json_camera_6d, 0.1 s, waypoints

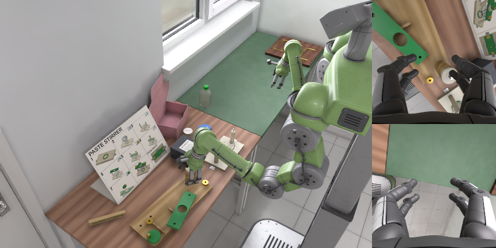R 499 -241 1782, -7 48 87, 28 -83 48, 66, tips 19 -41 147, 18 41 147, -18 41 147, -18 -41 146. L 5 224 1446, -27 66 70, -37 -74 56, 70, tips 18 43 147, 18 -43 147, -18 -42 146, -18 43 146. Base. Camera 1275, 0 -75 -67
{"right": {"position": [0.499, -0.241, 1.782], "rotation": [-0.956, -0.283, 0.076, 0.284, -0.831, 0.478], "gripper": 0.066, "thumb": [0.019, -0.041, 0.147], "index": [0.018, 0.041, 0.147], "middle": [-0.018, 0.041, 0.147], "ring": [-0.018, -0.041, 0.146]}, "left": {"position": [0.005, 0.224, 1.446], "rotation": [-0.888, 0.105, -0.448, -0.369, -0.743, 0.558], "gripper": 0.070, "thumb": [0.018, 0.043, 0.147], "index": [0.018, -0.043, 0.147], "middle": [-0.018, -0.042, 0.146], "ring": [-0.018, 0.043, 0.146]}, "base": [0.000, 0.000, 0.000]}

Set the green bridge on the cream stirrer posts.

{"right": {"position": [0.499, -0.241, 1.782], "rotation": [-0.956, -0.284, 0.073, 0.284, -0.832, 0.477], "gripper": 0.066, "thumb": [0.019, -0.041, 0.146], "index": [0.018, 0.041, 0.147], "middle": [-0.018, 0.043, 0.147], "ring": [-0.018, -0.041, 0.146]}, "left": {"position": [-0.021, 0.281, 1.408], "rotation": [-0.663, 0.380, -0.645, -0.724, -0.547, 0.421], "gripper": 0.070, "thumb": [0.018, 0.043, 0.147], "index": [0.018, -0.043, 0.147], "middle": [-0.018, -0.043, 0.146], "ring": [-0.018, 0.043, 0.146]}, "base": [0.000, 0.000, 0.000]}
